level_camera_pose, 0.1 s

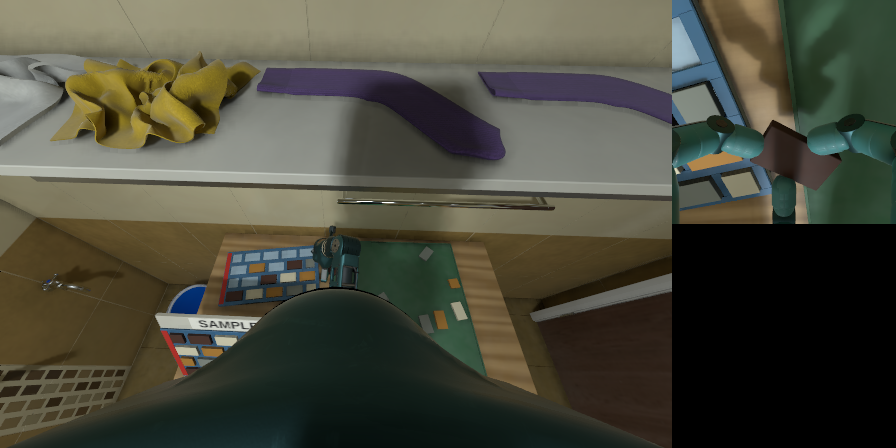R -29 780 311, -1 100 -4, 76 -2 -64, 36, tips 0 -25 135, 24 14 137, -24 14 137. Base. Head 0 57. Camera 833, 0 84 54, 100 0 0
R493695328499600496576498436036t500500500i500500500m500500500 B500500500 E500500

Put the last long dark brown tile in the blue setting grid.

R484695330498600496586499449021t500504498i486495492m514495492 E501500
